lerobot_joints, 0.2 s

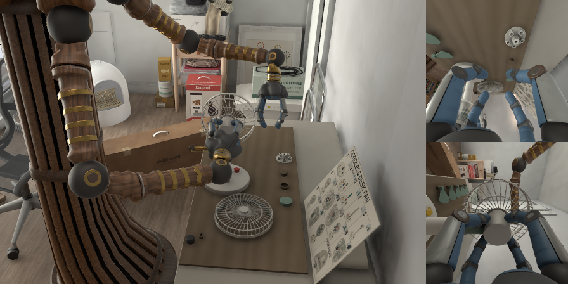R joints 78 39 -113 97 131 -57 -55, 524 -8 1057, 0 100 0, 70 0 71, 50, tips 0 -33 178, 35 1 178, -1 36 177, -35 0 178. L joints 56 49 -81 82 79 -81 -121, 699 219 966, -2 -54 -84, 78 52 -35, 62, tips 0 41 179, 40 0 179, 0 -40 179, -41 0 178. Torso joints 534. Base. Camera 623 -1470 1886, -9 85 -52, 99 10 0
{"right_j1.pos": 78.4, "right_j2.pos": 38.8, "right_j3.pos": -112.6, "right_j4.pos": 97.0, "right_j5.pos": 131.0, "right_j6.pos": -56.6, "right_j7.pos": -55.2, "right_grip.pos": 26, "right_thumb_x.pos": 0.0, "right_thumb_y.pos": -33.3, "right_thumb_z.pos": 178.2, "right_index_x.pos": 34.8, "right_index_y.pos": 1.0, "right_index_z.pos": 178.0, "right_middle_x.pos": -0.6, "right_middle_y.pos": 36.4, "right_middle_z.pos": 177.5, "right_ring_x.pos": -34.8, "right_ring_y.pos": 0.1, "right_ring_z.pos": 177.8, "left_j1.pos": 55.7, "left_j2.pos": 48.8, "left_j3.pos": -80.7, "left_j4.pos": 82.2, "left_j5.pos": 78.9, "left_j6.pos": -80.5, "left_j7.pos": -121.4, "left_grip.pos": 32, "left_thumb_x.pos": 0.0, "left_thumb_y.pos": 41.0, "left_thumb_z.pos": 178.9, "left_index_x.pos": 40.4, "left_index_y.pos": -0.5, "left_index_z.pos": 178.6, "left_middle_x.pos": -0.2, "left_middle_y.pos": -40.3, "left_middle_z.pos": 178.7, "left_ring_x.pos": -40.9, "left_ring_y.pos": 0.1, "left_ring_z.pos": 178.5, "t1.pos": 533.8, "forward.pos": 0.0, "left.pos": 0.0, "turn_left.pos": 0.0}

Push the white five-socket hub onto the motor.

{"right_j1.pos": 78.4, "right_j2.pos": 38.8, "right_j3.pos": -112.7, "right_j4.pos": 97.0, "right_j5.pos": 131.0, "right_j6.pos": -56.6, "right_j7.pos": -55.1, "right_grip.pos": 18, "right_thumb_x.pos": 0.0, "right_thumb_y.pos": -5.1, "right_thumb_z.pos": 162.9, "right_index_x.pos": -7.2, "right_index_y.pos": 1.2, "right_index_z.pos": 152.0, "right_middle_x.pos": -1.6, "right_middle_y.pos": -1.8, "right_middle_z.pos": 155.4, "right_ring_x.pos": 5.4, "right_ring_y.pos": -2.3, "right_ring_z.pos": 153.7, "left_j1.pos": 46.0, "left_j2.pos": 53.6, "left_j3.pos": -83.6, "left_j4.pos": 76.4, "left_j5.pos": 68.1, "left_j6.pos": -79.1, "left_j7.pos": -113.5, "left_grip.pos": 32, "left_thumb_x.pos": 0.0, "left_thumb_y.pos": 40.7, "left_thumb_z.pos": 178.1, "left_index_x.pos": 40.4, "left_index_y.pos": -1.1, "left_index_z.pos": 178.6, "left_middle_x.pos": -0.1, "left_middle_y.pos": -40.4, "left_middle_z.pos": 178.7, "left_ring_x.pos": -41.0, "left_ring_y.pos": 0.1, "left_ring_z.pos": 178.4, "t1.pos": 533.6, "forward.pos": 0.0, "left.pos": 0.1, "turn_left.pos": 0.0}
